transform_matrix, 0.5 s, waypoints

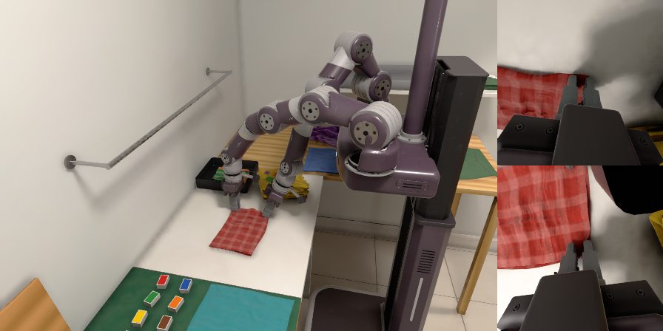R 390 9 778, 41 3 -91, 0 -100 -3, 12. L 522 -8 775, -1 4 -100, -7 -100 -4, 12. Base. Camera 128 1053 1565, 26 -84 -48, -96 -27 -5
right matrix: 0.914 0.002 0.406 0.390 -0.011 -1.000 0.029 0.009 0.406 -0.031 -0.913 0.778; gripper: 0.012
left matrix: 0.997 -0.074 -0.007 0.522 -0.073 -0.997 0.036 -0.008 -0.010 -0.035 -0.999 0.775; gripper: 0.012
base: 0.000 0.000 0.000

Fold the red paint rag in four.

right matrix: 0.914 0.002 0.406 0.390 -0.013 -0.999 0.036 0.015 0.406 -0.038 -0.913 0.775; gripper: 0.006
left matrix: 0.997 -0.074 -0.008 0.522 -0.074 -0.997 0.036 -0.005 -0.011 -0.035 -0.999 0.774; gripper: 0.000
